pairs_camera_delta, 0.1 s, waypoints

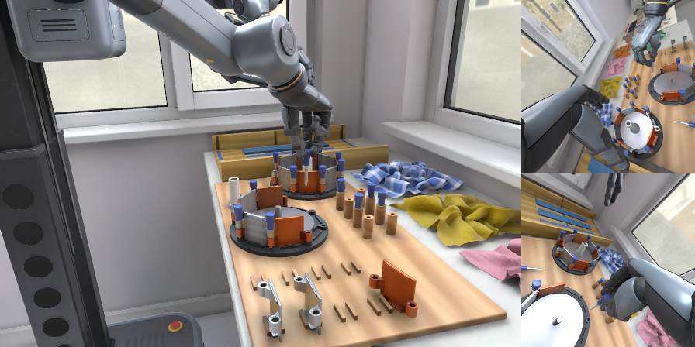R 83 -44 672, 10 93 37, 64 -34 68, 5, tips 17 35 123, 24 57 124, 6 56 124, -14 42 56. L 55 -225 899, 5 94 33, -80 -16 57, 96, tips 17 13 122, 29 -106 123, 6 -107 125, -18 -107 121. Base. Camera 368, -4 -94 -34

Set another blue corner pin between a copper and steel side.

R: position x=-48 y=+1 z=+5 rotation rx=+0.1 ry=-0.6 rz=+0.1 grip=-5 thumb thumb_x=+5 thumb_y=+34 thumb_z=-18 index index_x=-2 index_y=-21 index_z=-10 middle middle_x=+0 middle_y=-18 middle_z=-11 ring ring_x=+0 ring_y=-1 ring_z=+0 | L: position x=-1 y=+0 z=+0 rotation rx=+0.0 ry=+0.0 rz=-0.1 thumb thumb_x=+0 thumb_y=+0 thumb_z=+0 | base forward=+0 left=+0 turn_left=+0.0
